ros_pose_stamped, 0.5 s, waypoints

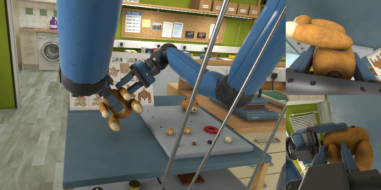R 562 -58 174, 19 74 -65, -10 -64 -76, 35. L 563 -37 123, -16 -63 -76, 97 -25 0, 81. Base. Camera -154 304 417, 80 -51 -31, -51 -85 8
right_pose: {position: {x: 0.5618, y: -0.0577, z: 0.1737}, orientation: {x: -0.903, y: 0.088, z: -0.067, w: 0.414}}
right_gripper: {position: 0.0351}
left_pose: {position: {x: 0.5634, y: -0.0373, z: 0.1226}, orientation: {x: 0.742, y: 0.573, z: -0.273, w: 0.214}}
left_gripper: {position: 0.0810}
base: {forward: 0.0000, left: 0.0000, turn_left: 0.000}

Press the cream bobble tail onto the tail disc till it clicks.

right_pose: {position: {x: 0.5597, y: -0.0663, z: 0.1809}, orientation: {x: -0.903, y: 0.088, z: -0.068, w: 0.415}}
right_gripper: {position: 0.0397}
left_pose: {position: {x: 0.5636, y: -0.0362, z: 0.1234}, orientation: {x: 0.741, y: 0.573, z: -0.276, w: 0.215}}
left_gripper: {position: 0.0715}
base: {forward: 0.0000, left: -0.0001, turn_left: 0.000}
